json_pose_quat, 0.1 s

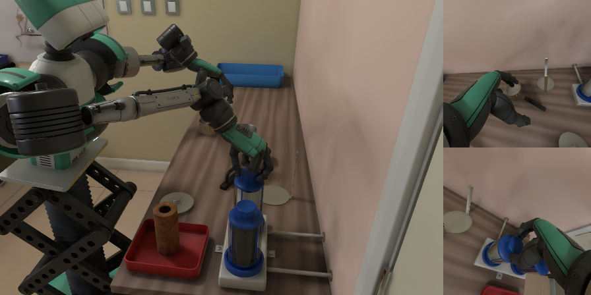R 556 -137 199, 0 1 -100, 99 -12 0, 35, tips 14 22 124, 24 71 125, 6 72 125, -9 41 57, -21 41 52. L 433 134 273, 15 -30 -94, -89 -45 0, 84, tips 15 3 124, 23 -96 126, 7 -96 126, -10 -40 66, -21 -39 59. Base. Camera 572 -840 656, -10 87 -48, 99 12 0
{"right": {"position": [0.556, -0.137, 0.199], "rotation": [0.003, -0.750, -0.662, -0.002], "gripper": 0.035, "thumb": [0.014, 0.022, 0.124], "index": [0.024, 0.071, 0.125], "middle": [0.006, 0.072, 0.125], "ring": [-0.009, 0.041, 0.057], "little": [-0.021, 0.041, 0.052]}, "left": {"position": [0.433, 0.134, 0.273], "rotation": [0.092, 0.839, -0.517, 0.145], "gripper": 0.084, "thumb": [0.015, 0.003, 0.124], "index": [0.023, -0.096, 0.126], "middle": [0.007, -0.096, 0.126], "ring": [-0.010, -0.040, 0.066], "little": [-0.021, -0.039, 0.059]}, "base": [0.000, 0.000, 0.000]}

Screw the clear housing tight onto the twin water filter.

{"right": {"position": [0.558, -0.135, 0.201], "rotation": [-0.001, -0.880, -0.476, -0.002], "gripper": 0.020, "thumb": [0.017, 0.044, 0.118], "index": [0.022, 0.060, 0.123], "middle": [0.006, 0.062, 0.122], "ring": [-0.010, 0.042, 0.057], "little": [-0.021, 0.042, 0.051]}, "left": {"gripper": 0.085, "index": [0.023, -0.097, 0.126], "middle": [0.007, -0.097, 0.126], "little": [-0.021, -0.039, 0.060]}}
